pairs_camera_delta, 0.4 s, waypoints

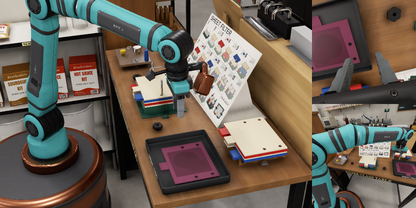R 73 19 1426, 6 84 53, -22 -51 83, 42. Camera 897, -4 -85 -52

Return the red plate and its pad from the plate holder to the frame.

position x=+150 y=+38 z=-5 rotation rx=-0.6 ry=-0.3 rz=+0.6
